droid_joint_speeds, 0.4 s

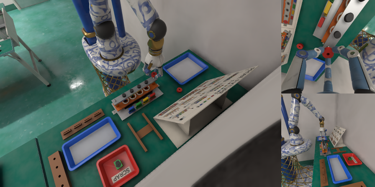R joints 2 11 19 126 -5 44 -160, 392 92 140, -1 0 -100, -100 -1 1, 25, tips 0 -20 146, 18 10 146, -18 10 146. Torso joints 518. Base. Camera 746 -204 678, -46 26 -85, 57 82 -5

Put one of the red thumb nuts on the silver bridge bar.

[-0.01, 0.04, 0.00, 0.02, -0.03, -0.06, 0.02, 0.92, 0.000, 0.000, 0.000, 0.000, 0.000, 0.000, 0.000, 0.000, 0.000, 0.000, 0.000, 0.000, 0.000]
